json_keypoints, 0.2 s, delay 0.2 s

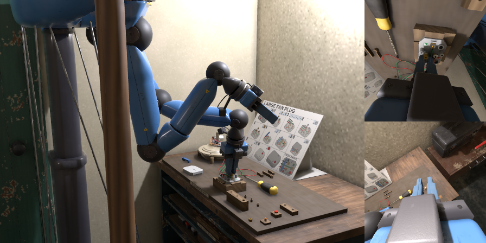R 463 -405 348, 69 -33 -64, -43 -90 0, 14. L 473 -140 87, 2 26 -97, -100 9 0, 11. Base. Camera -318 -1448 638, 40 89 -23, 91 -41 -2
{"right": {"points": [379.8, -365.6, 425.5, 470.3, -389.3, 348.4, 455.7, -420.4, 348.4]}, "left": {"points": [470.0, -171.2, 202.6, 457.7, -138.8, 86.7, 488.3, -141.5, 86.8]}, "base": [0.0, 0.0, 0.000]}

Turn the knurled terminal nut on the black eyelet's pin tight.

{"right": {"points": [379.8, -366.3, 425.2, 470.3, -389.9, 348.2, 455.7, -421.0, 348.2]}, "left": {"points": [490.2, -164.0, 202.3, 451.6, -160.6, 86.4, 481.8, -126.2, 86.4]}, "base": [-0.2, 0.0, 0.000]}
